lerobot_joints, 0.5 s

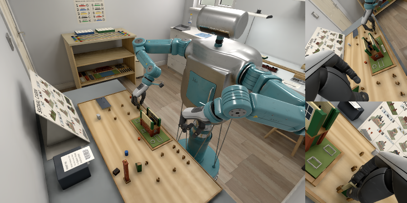R joints 92 51 -101 132 38 -79 90, 449 -173 56, 1 0 -100, 100 0 1, 0, tips 15 39 124, 21 54 125, 4 54 125. L joints 105 65 -81 100 116 -73 -34, 481 264 232, 0 0 -100, -35 94 0, 12, tips 15 -27 125, 15 -66 126, 7 -43 74. Torso joints 283. Base. Camera 844 542 680, -46 -66 -59, -84 54 4
{"right_j1.pos": 91.8, "right_j2.pos": 50.9, "right_j3.pos": -101.3, "right_j4.pos": 132.4, "right_j5.pos": 37.8, "right_j6.pos": -78.5, "right_j7.pos": 90.0, "right_grip.pos": 0, "right_thumb_x.pos": 14.9, "right_thumb_y.pos": 39.3, "right_thumb_z.pos": 124.1, "right_index_x.pos": 21.2, "right_index_y.pos": 53.8, "right_index_z.pos": 125.1, "right_middle_x.pos": 3.9, "right_middle_y.pos": 54.0, "right_middle_z.pos": 125.3, "left_j1.pos": 105.3, "left_j2.pos": 64.9, "left_j3.pos": -80.9, "left_j4.pos": 99.9, "left_j5.pos": 116.0, "left_j6.pos": -73.4, "left_j7.pos": -34.2, "left_grip.pos": 13, "left_thumb_x.pos": 14.8, "left_thumb_y.pos": -27.4, "left_thumb_z.pos": 124.6, "left_index_x.pos": 15.3, "left_index_y.pos": -65.9, "left_index_z.pos": 125.8, "left_middle_x.pos": 6.5, "left_middle_y.pos": -43.5, "left_middle_z.pos": 74.3, "t1.pos": 282.7, "forward.pos": 0.0, "left.pos": 0.0, "turn_left.pos": 0.0}

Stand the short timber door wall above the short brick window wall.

{"right_j1.pos": 95.1, "right_j2.pos": 51.0, "right_j3.pos": -101.6, "right_j4.pos": 133.3, "right_j5.pos": 40.7, "right_j6.pos": -78.9, "right_j7.pos": 90.0, "right_grip.pos": 0, "right_thumb_x.pos": 15.9, "right_thumb_y.pos": 51.8, "right_thumb_z.pos": 119.9, "right_index_x.pos": 20.5, "right_index_y.pos": 46.6, "right_index_z.pos": 122.0, "right_middle_x.pos": 4.2, "right_middle_y.pos": 49.1, "right_middle_z.pos": 122.8, "left_j1.pos": 105.3, "left_j2.pos": 65.0, "left_j3.pos": -80.8, "left_j4.pos": 99.9, "left_j5.pos": 116.0, "left_j6.pos": -73.4, "left_j7.pos": -34.2, "left_grip.pos": 13, "left_thumb_x.pos": 14.9, "left_thumb_y.pos": -27.4, "left_thumb_z.pos": 124.6, "left_index_x.pos": 15.3, "left_index_y.pos": -66.1, "left_index_z.pos": 125.8, "left_middle_x.pos": 6.4, "left_middle_y.pos": -43.6, "left_middle_z.pos": 73.8, "t1.pos": 282.5, "forward.pos": 0.0, "left.pos": 0.0, "turn_left.pos": 0.0}
